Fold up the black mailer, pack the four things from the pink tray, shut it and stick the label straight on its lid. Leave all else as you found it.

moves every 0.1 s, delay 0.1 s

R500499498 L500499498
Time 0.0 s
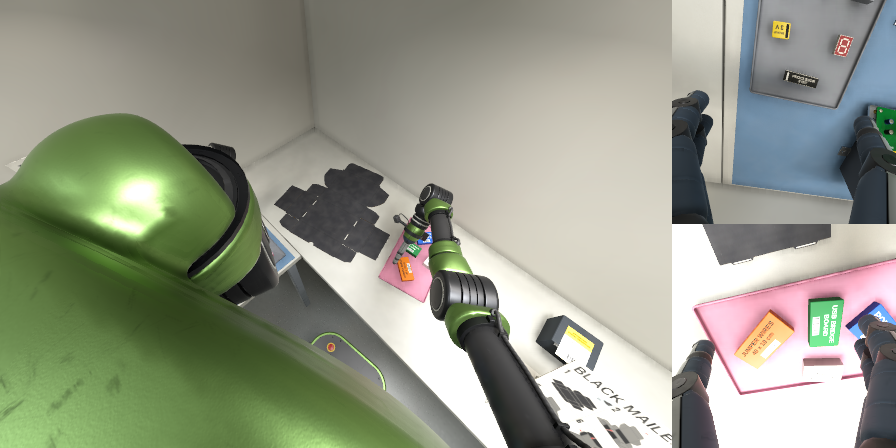C558 R573702350500600500562500578126t500425646i512574647m488574647e571623281 L398698391500600500438500422126t500575645i512426647m488426647e447641327 E539558

R500496498e500494502 L500496498
R500489498e500487502 L500489498e500489502
R500480498e500480502 L500480499e500480502
R500473497e500475501 L500473499e500475502
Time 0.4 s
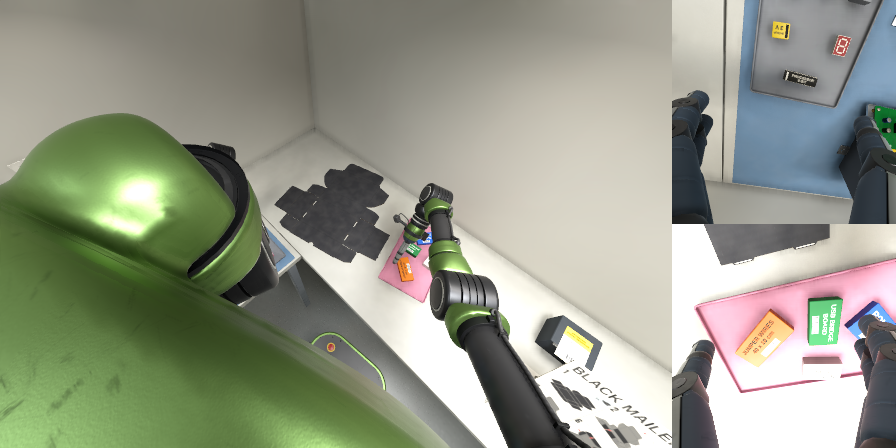C558 R573702350500600500562500578126t500425646i512574647m488574647e571624281 L398698391500600500438500422126t500575645i512426647m488426647e447641327 E539558

R500471497e500473501 L500471498e500473502
R500475497e500471503 L501474498e500473502
R500482498e501475504 L501483498e500479502
R500491498
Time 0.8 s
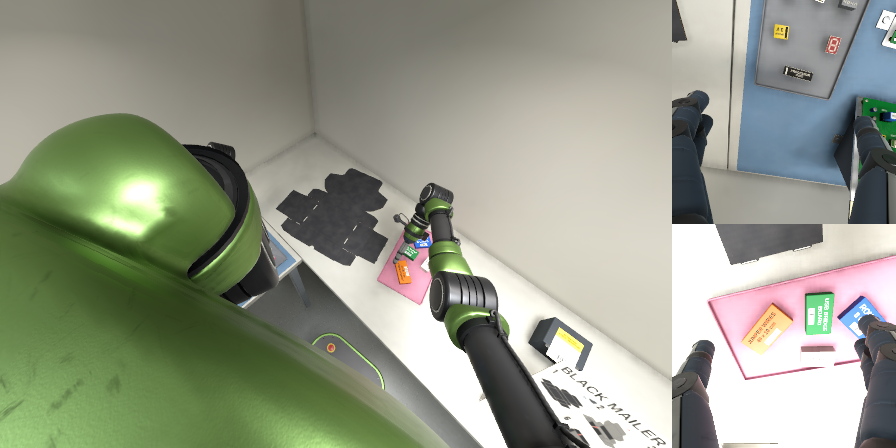C558 R573702350500600500562500578126t500425646i512574647m488574647e571625281 L398697391500600500438500422126t500575645i512426647m488426647e447642327 E539558

L500497499
hold
hold
hold
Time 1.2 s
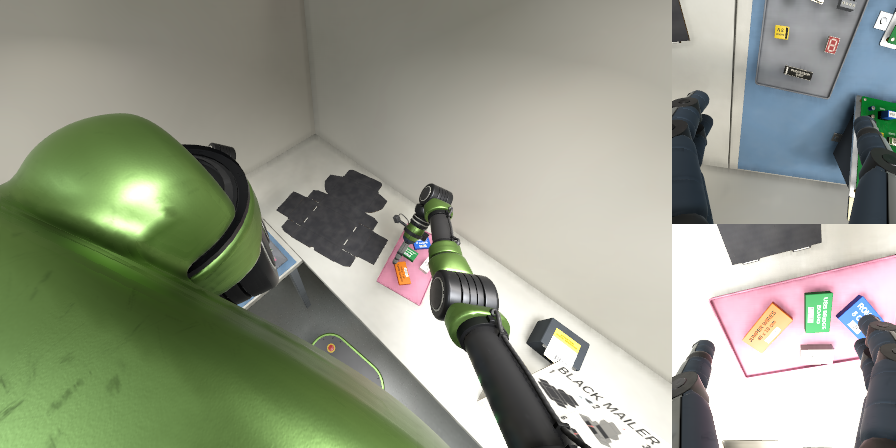C558 R573702350500600500562500578126t500425646i512574647m488574647e571623281 L398698391500600500438500422126t500575645i512426647m488426647e447640327 E539558

hold
R501507505509500495500t500501500 L517506496499508501500t500498500i500501500m500501500
R501514511518500491500t500505502i500496501m500496501 L534513494497516501500t500494502i500504502m500504502
R501517513523498488500t500503500i500497500m500497500 L548519492496522502500t500497500i500503500m500503500
R501513510524496487500t500504500i500496500m500496500 L552518491496523502500t500497501i500503501m500503501
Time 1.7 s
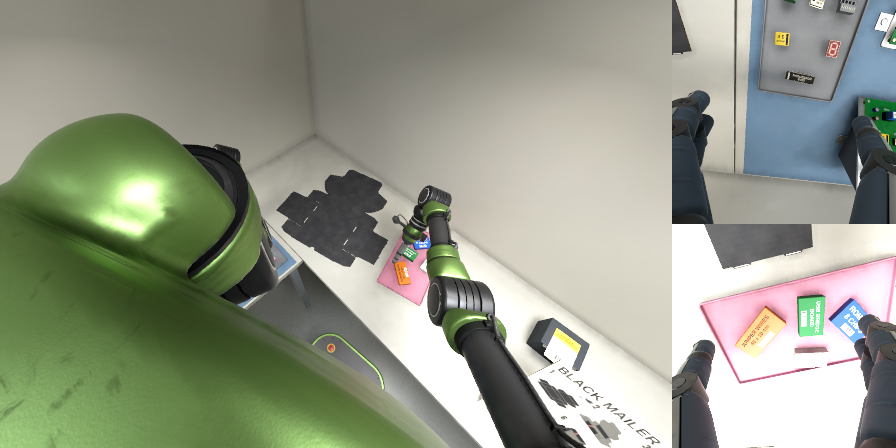C558 R574704352504600508562491578126t500426646i512573647m488573647e570628277 L402700390499600498432498427126t500573646i512427647m488427647e451643325 E539558

R500507504523494487500i500497499m500497499 L553517489496522501500t500490503i500508502m500508502
R499503499522492488500t500503499i500496499m500496499 L553516487495520501500t500497499i500503499m500503499
R499498495521490488500t500504500i500496500m500496500 L553515485496519500500
R499495491520489488500i500495500m500495500 L553514484496518500500t500498497i500503498m500503498
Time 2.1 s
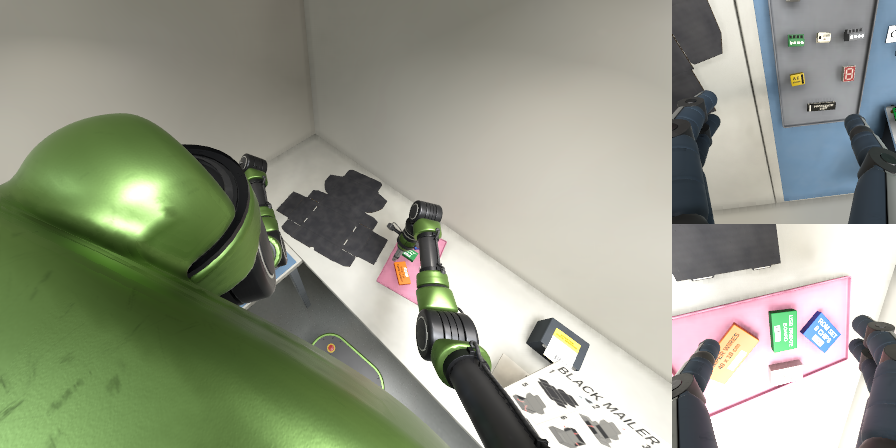C558 R574708356517592535554462575120t500431646i512568647m488568647e565641263 L420706388496600493416493447115t500565648i512434648m488434648e461649317 E539558

R499493488519488487500t500504500i500495500m500495500 L553512482497517500500t500498499
R498491486519488487500t500504500i500495500m500495500 L554510481497516500500t500496500i500504500m500504500
R498489484519487487500i500495500m500495500 L554509480497516499500t500495500i500505500m500505500
R498487483519488487500t500504500 L554509480498515498500t500495500i500505500m500505500
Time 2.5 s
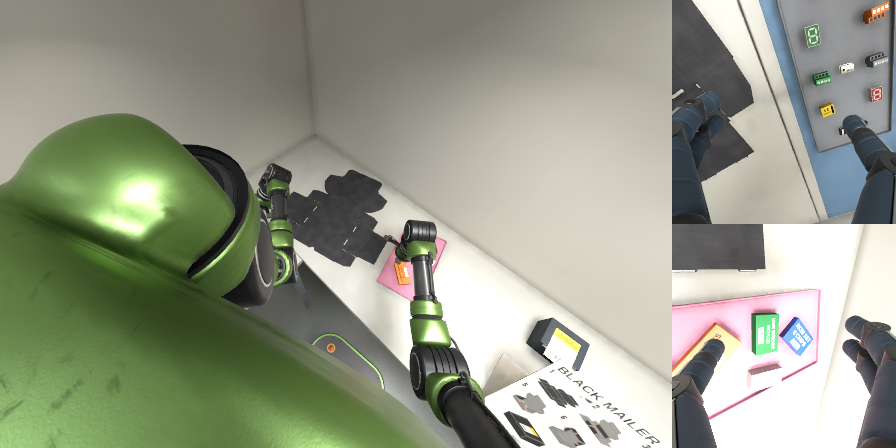C558 R574706354523578558536438570109t500436646i512562647m488562647e562651247 L438711383494599490406491466111t500564645i512437647m488437647e469654308 E539558

R498490487513491490500t500504500 L553509479498515497500t500495500i500505500m500505500
Rt500501500 L553508478499515497500t500495500i500505500m500505500
R500497497t500507501i500493501m500493501 L553507477500515497500t500495500i500505500m500505500
Rt500501500i500498500m500498500 L553506477500515496500t500495500i500505500m500505500
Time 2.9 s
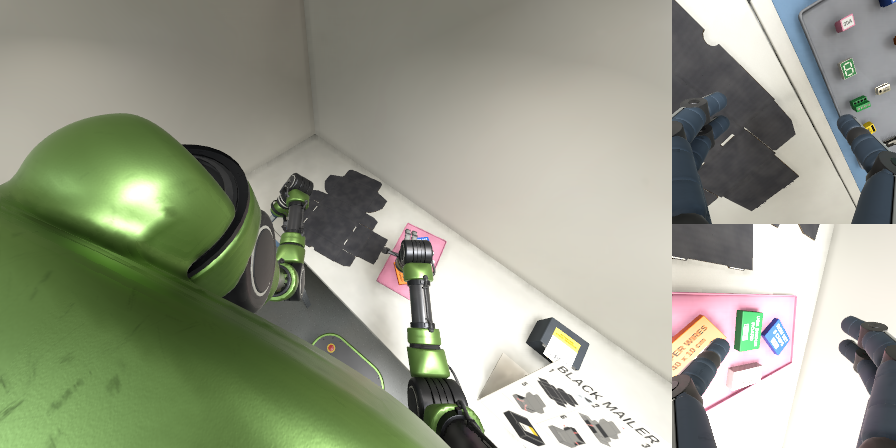C558 R573702350524565572521424562102t500440646i512559647m488559647e560656234 L454714378494599489402492481100t500559646i512442647m488442647e473657299 E539558

Rt500507501i500495501m500495501 L552505475500515495500t500495500i500505500m500505500
Rt500498499i500503499m500503499 L551504474500514495500t500495500i500505500m500505500
L550503472501513494500t500495500i500505500m500505500
L550502472501513494500t500495500i500505500m500505500
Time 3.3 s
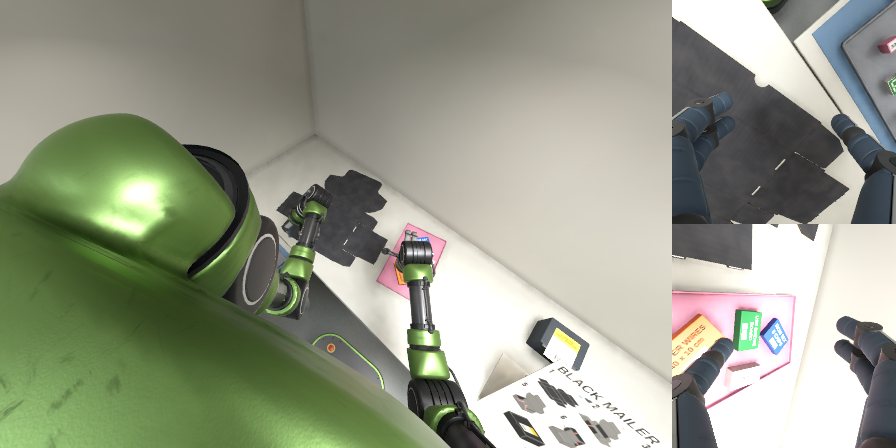C558 R573702350524564573520423561094t500444647i512555647m488555647e560656233 L475716369497599490400497501087t500552646i512448647m488448647e475659289 E539558

L549501470502512492500t500495500i500505500m500505500
L548500469502511491500t500495500i500505500m500505500
L546499467503509490500t500495500i500505500m500505500
L544498466503507488500t500495500i500505500m500505500
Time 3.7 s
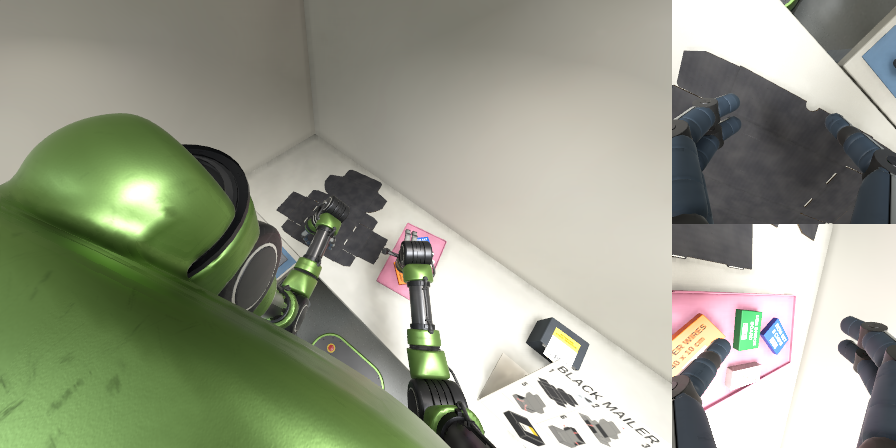C558 R573702350524564573520423561100t500441646i512558646m488558646e560656234 L492717359503600492401504516076t500547645i512453646m488453646e474659281 E539558

L541498463503504486500t500495500i500505500m500505500
L539497461502502483500t500495500i500505500m500505500
L535496459502500480500t500495500i500505500m500505500
L533495459501497478500t500495500i500505500m500505500
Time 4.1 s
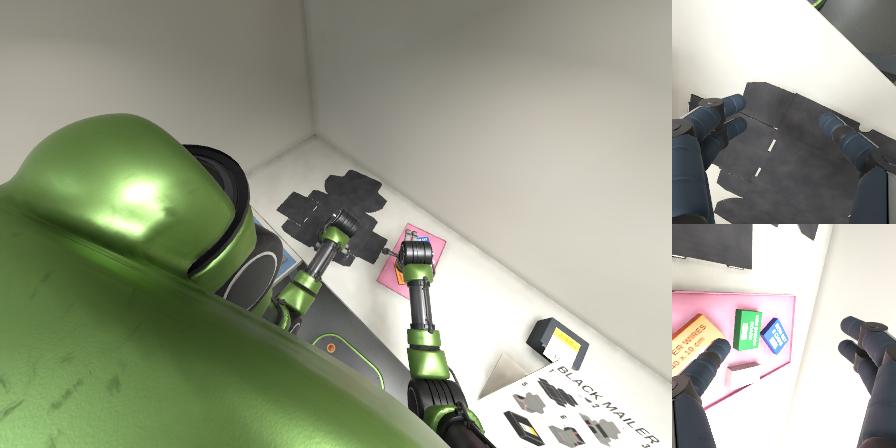C558 R573702350524564573520423561100t500441646i512558646m488558646e560656234 L507717348517598495404518523065t500541645i512459646m488459646e469659272 E539558

L530493458500495476500t500495500i500505500m500505500
L529491457499493475500t500495500i500505500m500505500
L527489455497490475500t500495500i500505500m500505500
L526488455495488474500t500495500i500505500m500505500
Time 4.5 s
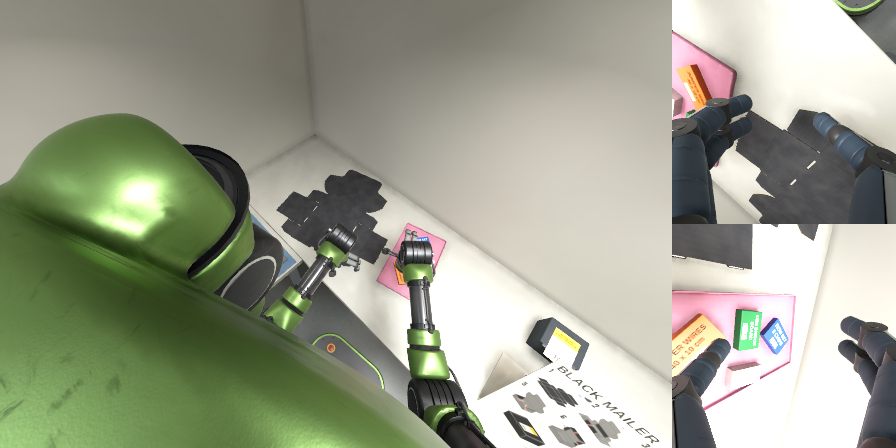C558 R573702350524564573520423561100t500441646i512558646m488558646e560656234 L519715334543590498411542519054t500535646i512464647m488464647e461657261 E539558

L524486454493487474500t500495500i500505500m500505500
L522486457493487475500i500505500m500505500
L515489469494491482500t500494499
Lt500499500
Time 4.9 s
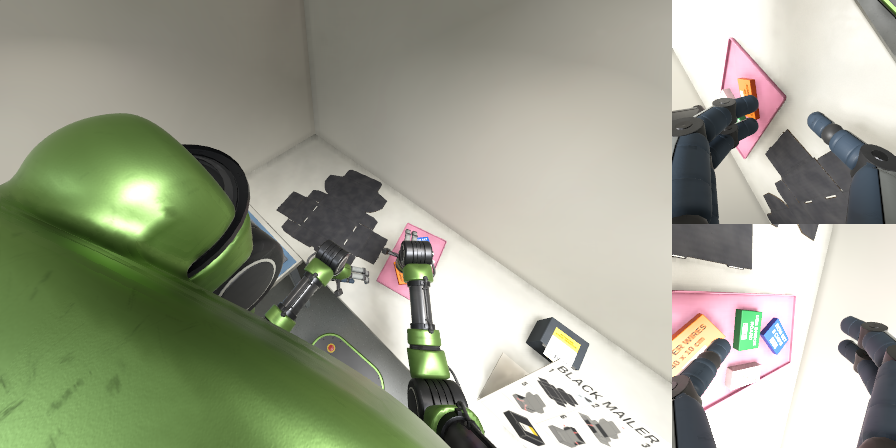C558 R573702350524564573520423561100t500441646i512558646m488558646e560656234 L528710319567574501426567504043t500530646i512470647m488470647e451653250 E539558

hold
hold
hold
hold
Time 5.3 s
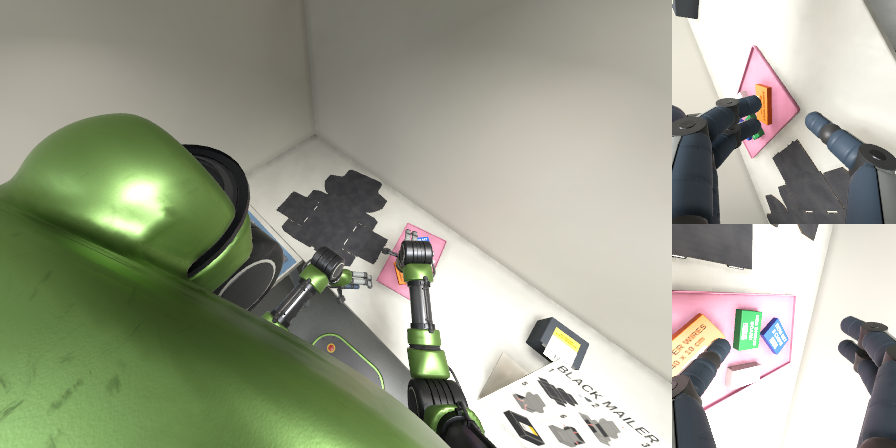C558 R573702350524564573520423561100t500441646i512558646m488558646e560656234 L530708316573568502432573499040t500529645i512472647m488472647e449651247 E539558

hold
L499499498
R499499498 L499498497
R499499498
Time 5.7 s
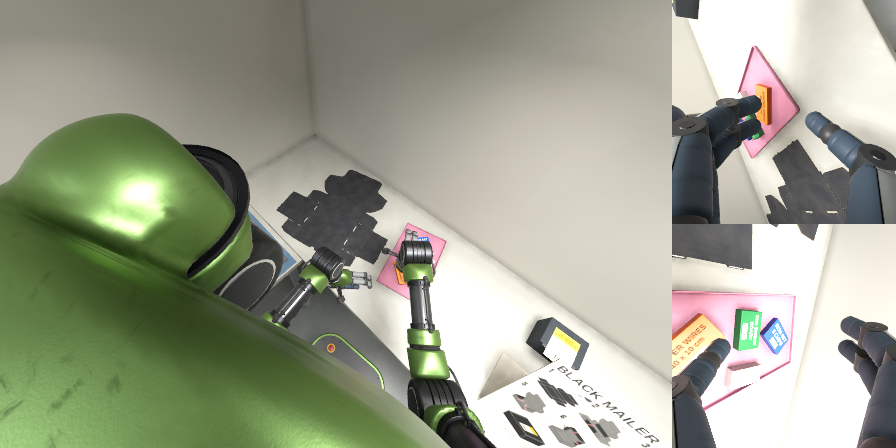C558 R573702350524564573520423561100t500441646i512558646m488558646e560656234 L530708315573568502432573499040t500529646i512472647m488472647e449651247 E539558

hold
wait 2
B501501503
B504503512
B509506524
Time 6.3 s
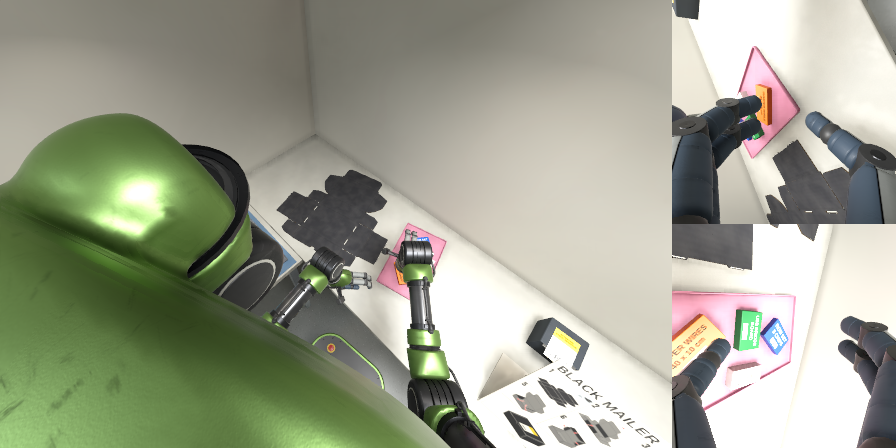C558 R573702350524564573520423561100t500441646i512558646m488558646e560656234 L530708315573568501432573499040t500529646i512472647m488472647e448651247 E539558

B514510537
R500501502500500500500 B518513549
B522515558
B524517565
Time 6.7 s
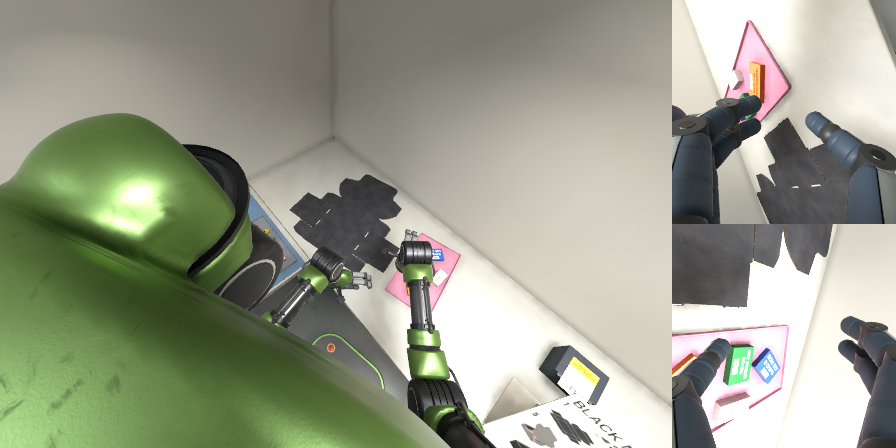C558 R573702351524564573520423561100t500441646i512558646m488558646e560656238 L530708316573568502432573499040t500529646i512472647m488472647e448651248 E539558

B525519570
B526521574
B527521575
B526520573
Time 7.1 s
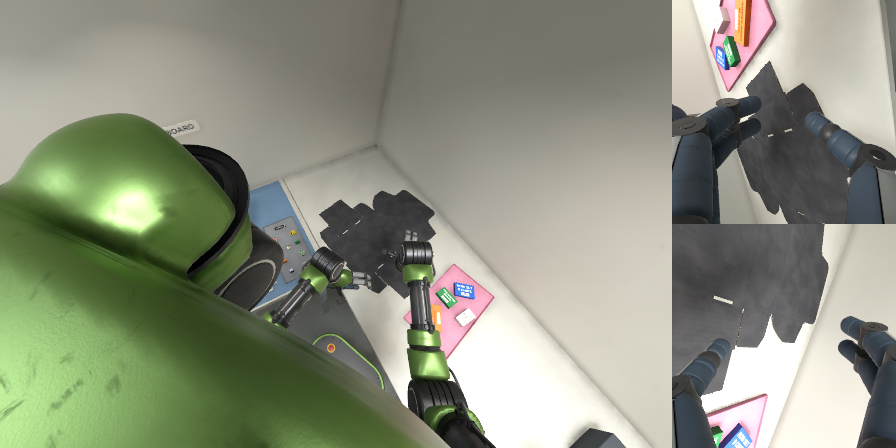C558 R573702350524564573520423561100t500441646i512558646m488558646e559656237 L530708315573568501432573499040t500529646i512472647m488472647e447651247 E539558

B525518569
B523517563
B520515555
B516512545
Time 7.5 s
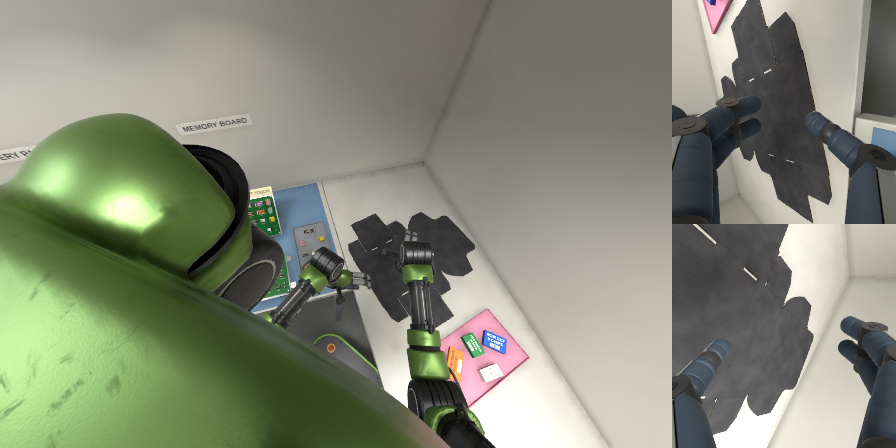C558 R573702350524564573520423561100t500441646i512558646m488558646e560656236 L530708315573568501432573499040t500529646i512472647m488472647e448651246 E539558

B512508534
B507505521
B503502508
hold
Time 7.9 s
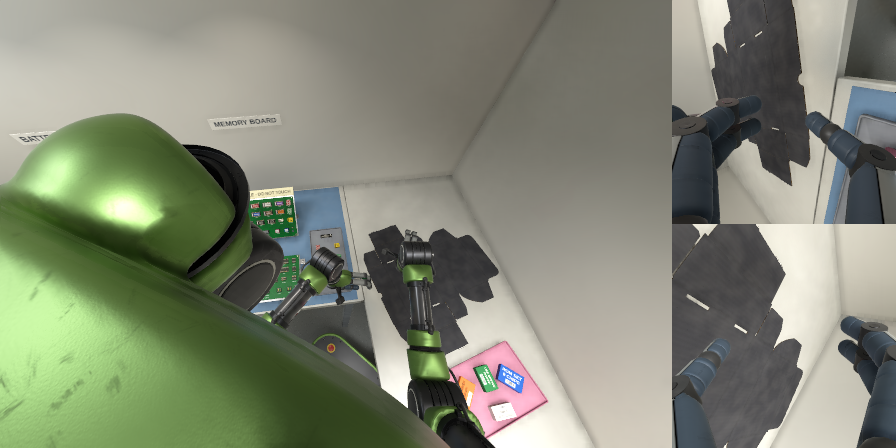C558 R573702349524564573520423561100t500441646i512558646m488558646e560656232 L530708314573568501432573499040t500529646i512472647m488472647e448651245 E539558

hold
hold
hold
hold
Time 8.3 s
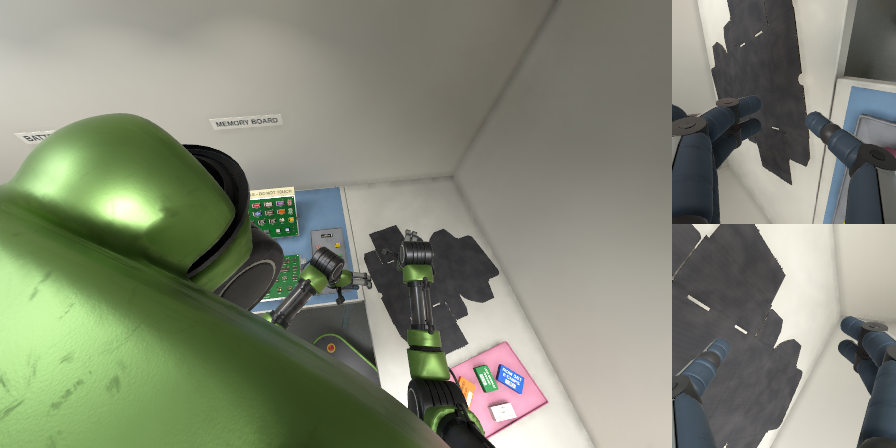C558 R573702350524564573520423561100t500441646i512558646m488558646e560656234 L530708315573568502432573499040t500529646i512472647m488472647e448651247 E539558

R499499500
hold
hold
hold
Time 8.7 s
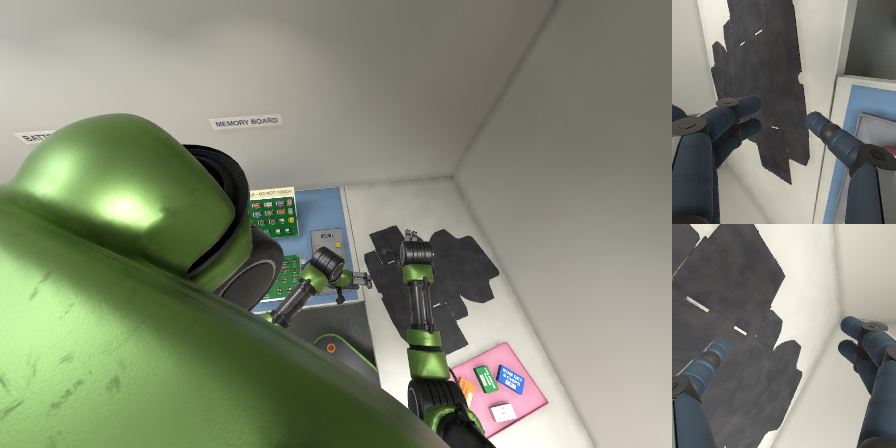C558 R573702350524564573520423561100t500441646i512558646m488558646e560656234 L530708315573568501432573499040t500529646i512472647m488472647e448651246 E539558

hold
L500500499
hold
E492501
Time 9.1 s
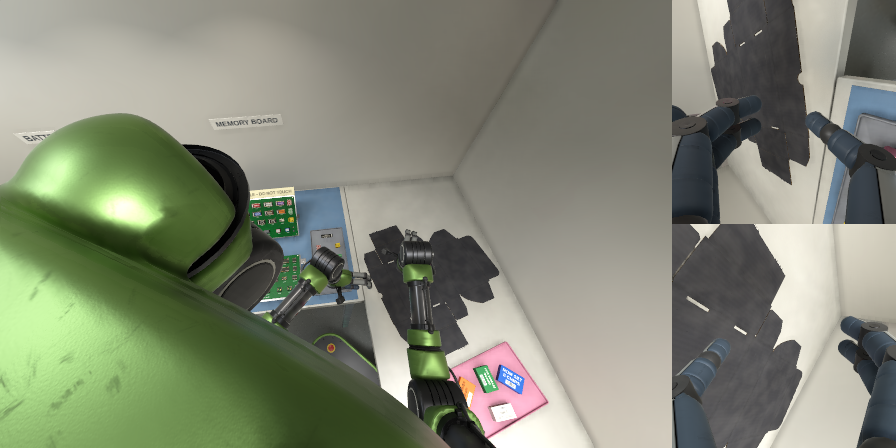C558 R573702350524564573520423561100t500441646i512558646m488558646e560656234 L530708315573568502432573499040t500529646i512472647m488472647e448651247 E539558

E468504
E435508
E404512
E387515
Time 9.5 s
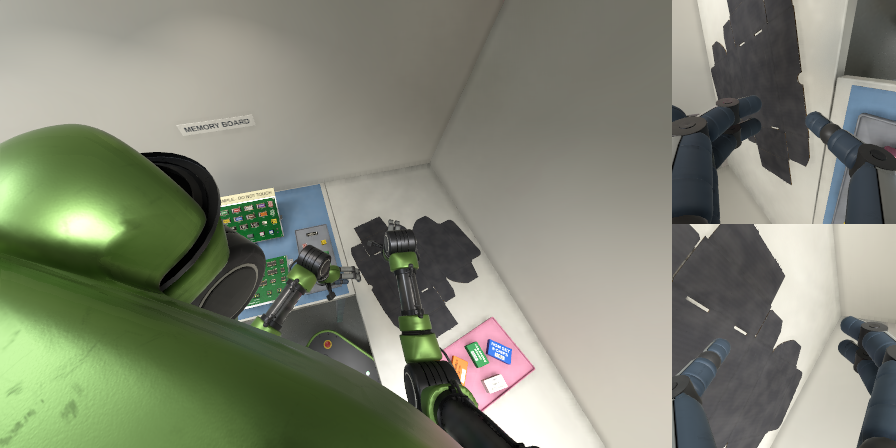C559 R553702359512564576510423563100t500441646i512558646m488558646e559656243 L517708318572568514433573487040t500529646i512472647m488472647e447651237 E529559

E389515
L500499499 E409512
E443507
hold
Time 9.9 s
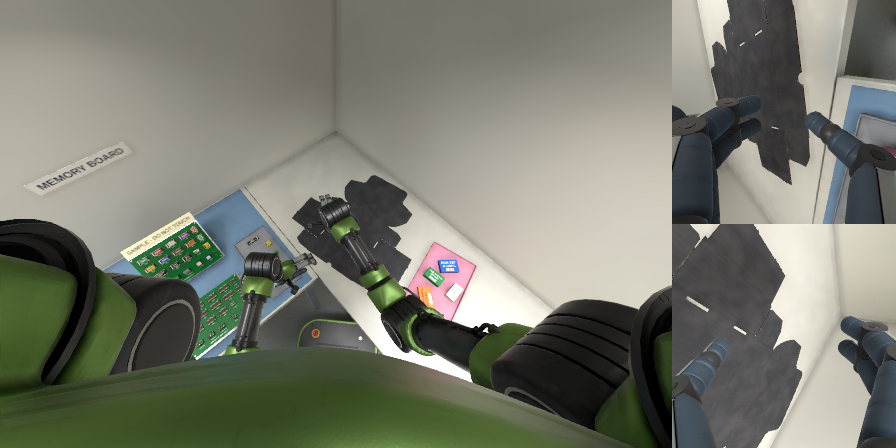C563 R494701367478564573481423561100t500441646i512558646m488558646e550655265 L479707314559568544445573460040t500529646i512472647m488472647e452650211 E503563

hold
hold
hold
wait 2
R514510499497493490500 L502514516
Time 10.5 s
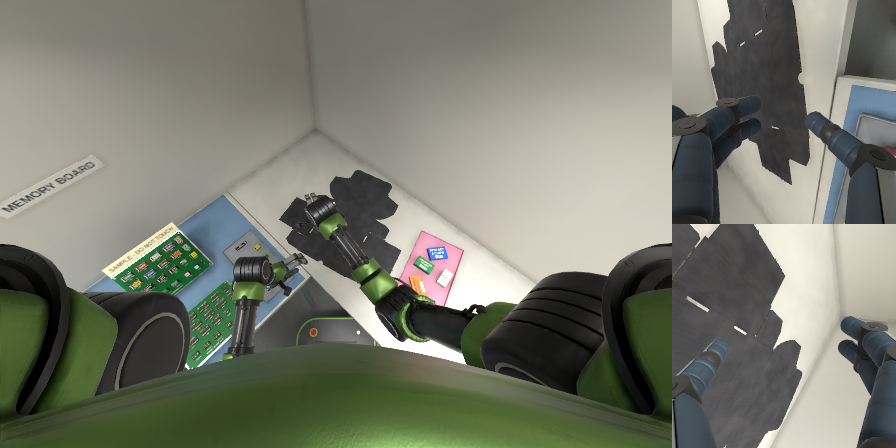C563 R486701366473564572477423560100t500441646i512558646m488558646e548655268 L474707312556568547448573456040t500529646i512472647m488472647e454650207 E500563

R527522499494486480500 L503528534
R537530499491480474500 L504538549
R541532499488479472500 L504538551
R543531497485479472500 L503527536
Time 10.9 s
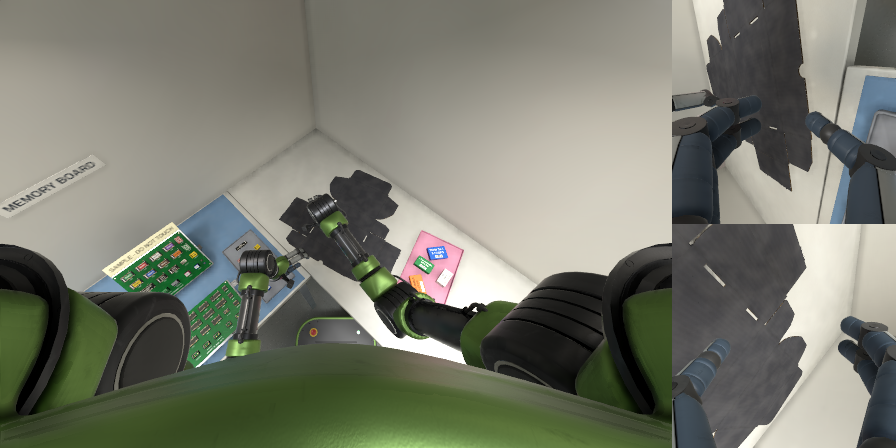C563 R492707366476572565457432559100t500441646i512558646m488558646e548654270 L475714322556568547448573456040t500529646i512472647m488472647e453653218 E500563

R544528495483479473500 L502514518
R546526492482479475500
R547524489480479477500
R549521486476481478500
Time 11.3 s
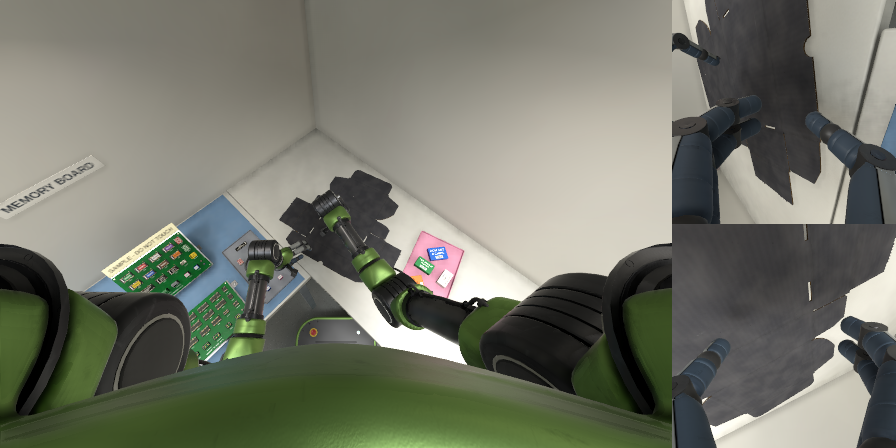C563 R508718364488588545425462554100t500441646i512558646m488558646e546652275 L476722330556568547448573456040t500529646i512472647m488472647e453656226 E500563

R547516485475484480500
R534510488481490485500
hold
hold
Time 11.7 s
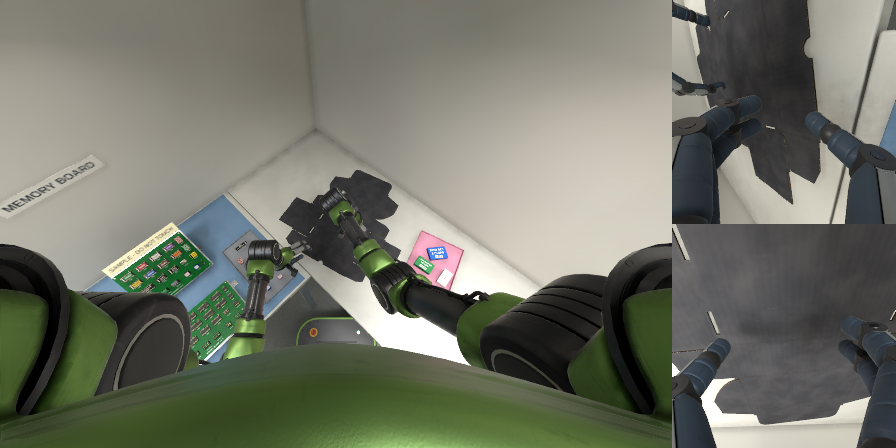C563 R523724360503598519410495543100t500441646i512558646m488558646e545650282 L476721330556568547448573456040t500529646i512472647m488472647e453656227 E500563

hold
hold
hold
R501508499 L501506498500499500500
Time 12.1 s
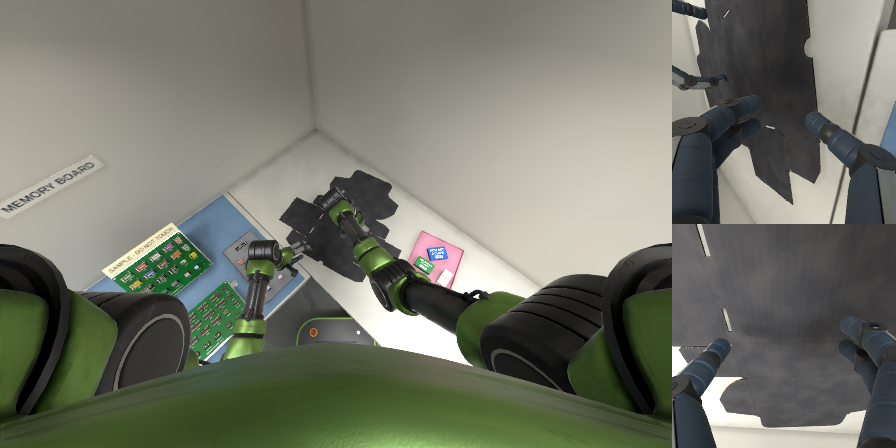C563 R525725359506599516409499542100t500441646i512558646m488558646e545649283 L476721330556568547448573456040t500529646i512472647m488472647e453656226 E500563

R501516499 L501511498
R501522499 L501511498
R501522499
R501518499
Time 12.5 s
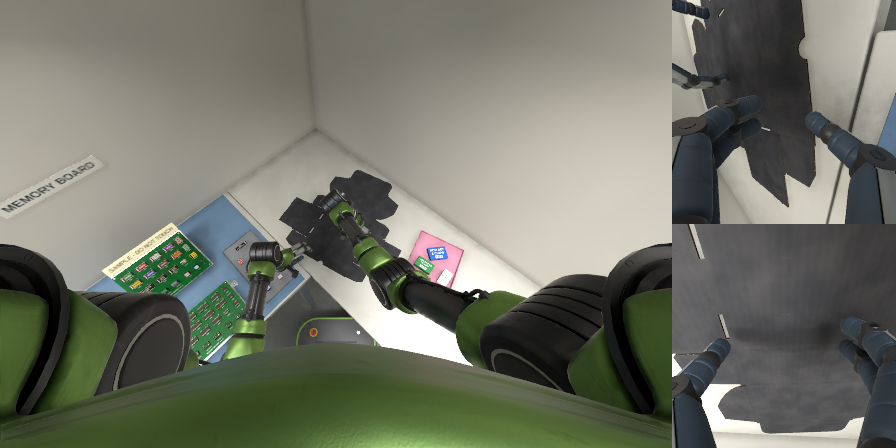C563 R525729359506599516409499542100t500441646i512558646m488558646e544649284 L476724330556568548448573456040t500529646i512472647m488472647e453656226 E500563

R500513499
hold
R501506498
R501506498500500499500i500501501
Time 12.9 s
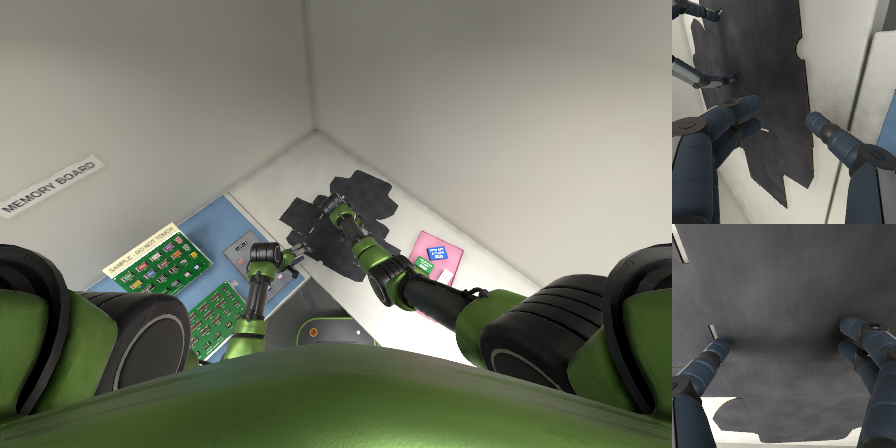C563 R525733360505598517409497542100t500440645i512557646m488558646e543648286 L476725330556568548448573456040t500529646i512472647m488472647e453656227 E500563

R501505498
Ri500501502
Rt500501500
hold
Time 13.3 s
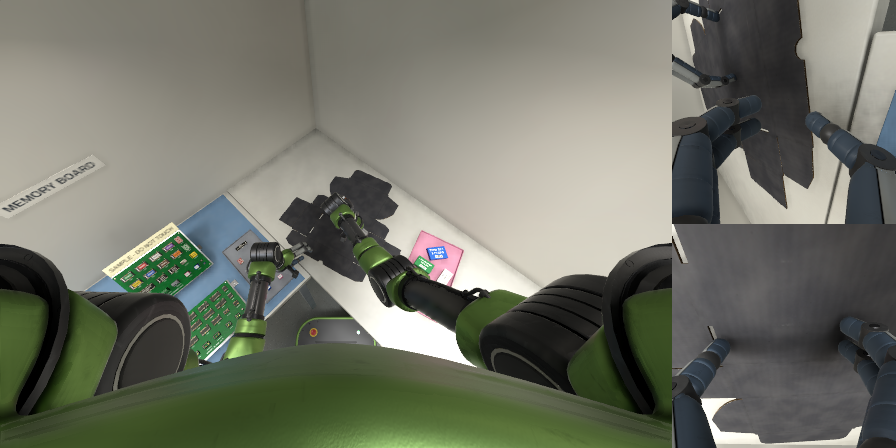C563 R525733360504598517409496541100t500440645i512557646m488558646e544648286 L476725330556568548448573456040t500529646i512472647m488472647e453656227 E500563

hold
hold
L500500501
hold
Ri500502501
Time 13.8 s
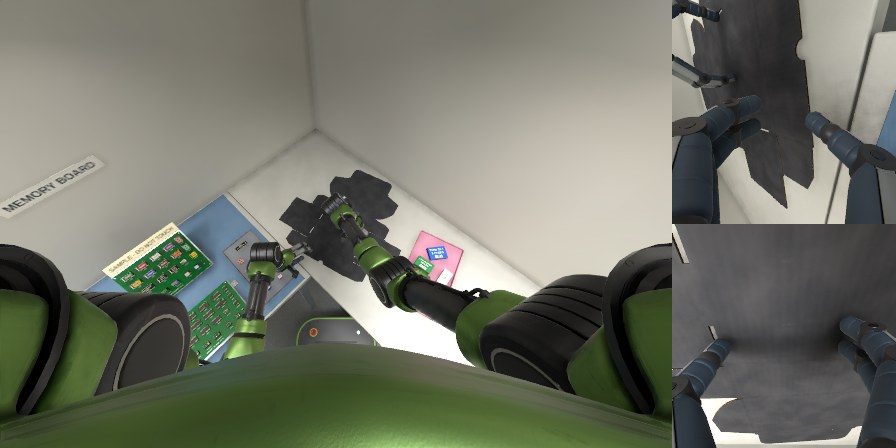C563 R525733360504598518409496541100t500441645i512558647m488558646e544648285 L476725331556568548448573456040t500529646i512472647m488472647e453656228 E500563

hold
hold
L501509503
Rt500500501 L503517506
L504516509
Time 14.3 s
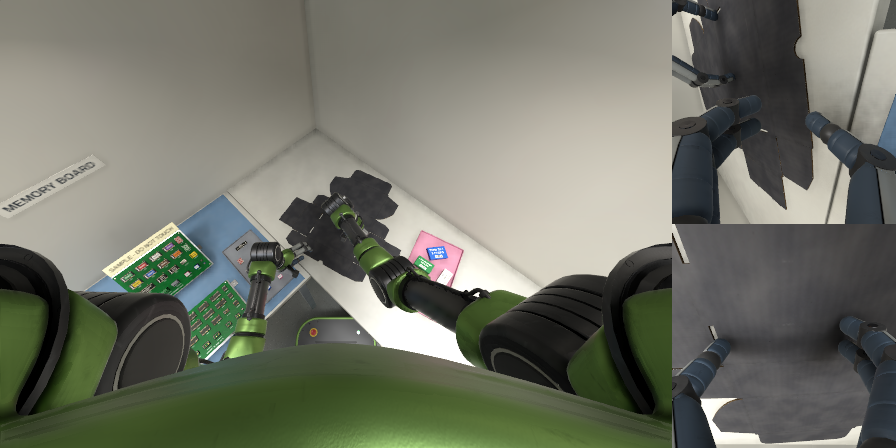C563 R525733360503598518409496541100t500441645i512558647m488558646e544648285 L476726331556568548448573456040t500529646i512472647m488472647e453656228 E500563

L505509510
L505503510
L505501509
Ri500503500 Lt500502500
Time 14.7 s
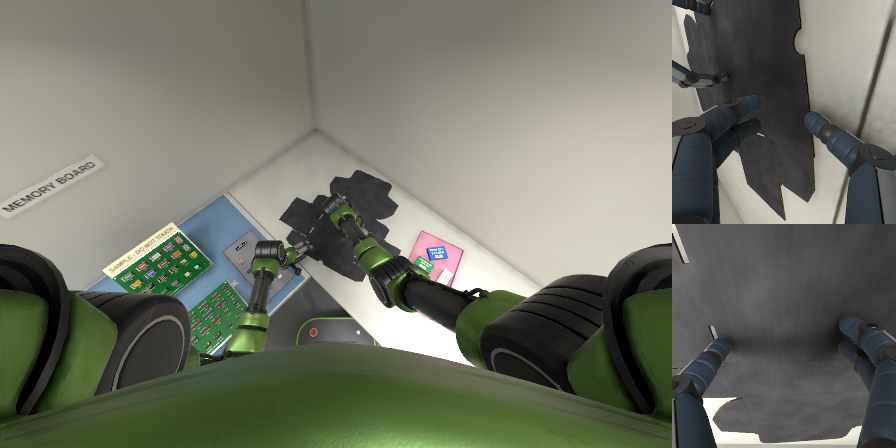C563 R525733360504598518409496541100t500441646i512557647m488558646e544648285 L477729334556568548448573456039t500528645i512472647m488472647e452657232 E500563

L503499504500500500500
L502495503
Rt500501499 L502489503t500501501
L502482504
